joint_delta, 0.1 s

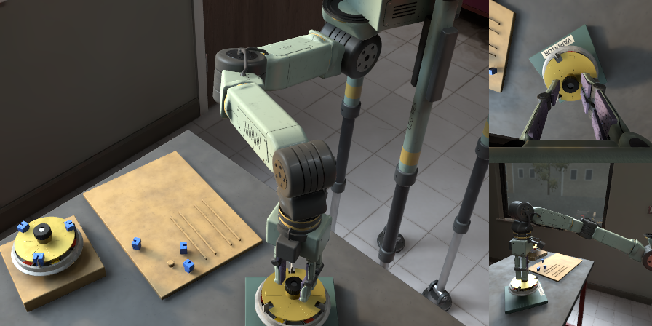R joints -19 105 -81 67 -79 104 -131, 584 494 937, 0 0 -100, -65 76 0, 37. Torso joints 574. Base. Camera 889 1048 1780, -27 -68 -68, -93 37 0

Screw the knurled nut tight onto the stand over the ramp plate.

R499493511500490508237463 B500500500
